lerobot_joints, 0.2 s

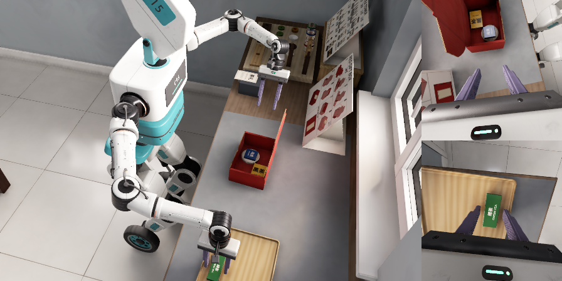R joints 82 67 -92 75 -95 81 -81, 484 -513 27, -1 -7 -100, -100 0 1, 61. L joints 96 57 -92 95 -66 79 -55, 481 216 159, -1 -42 -91, -100 2 0, 60. Torso joints 291. Base. Camera 629 -1070 1298, -20 65 -74, 95 32 2
{"right_j1.pos": 82.0, "right_j2.pos": 66.7, "right_j3.pos": -91.8, "right_j4.pos": 75.1, "right_j5.pos": -94.8, "right_j6.pos": 81.3, "right_j7.pos": -80.8, "right_grip.pos": 48, "left_j1.pos": 96.2, "left_j2.pos": 57.2, "left_j3.pos": -91.6, "left_j4.pos": 94.6, "left_j5.pos": -66.0, "left_j6.pos": 78.9, "left_j7.pos": -55.0, "left_grip.pos": 47, "t1.pos": 291.3, "forward.pos": 0.0, "left.pos": 0.0, "turn_left.pos": 0.0}

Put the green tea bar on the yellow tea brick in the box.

{"right_j1.pos": 81.1, "right_j2.pos": 66.3, "right_j3.pos": -91.9, "right_j4.pos": 74.6, "right_j5.pos": -94.8, "right_j6.pos": 80.3, "right_j7.pos": -80.8, "right_grip.pos": 24, "left_j1.pos": 96.2, "left_j2.pos": 57.2, "left_j3.pos": -91.6, "left_j4.pos": 94.6, "left_j5.pos": -66.0, "left_j6.pos": 78.9, "left_j7.pos": -55.0, "left_grip.pos": 47, "t1.pos": 291.3, "forward.pos": 0.0, "left.pos": 0.0, "turn_left.pos": 0.0}
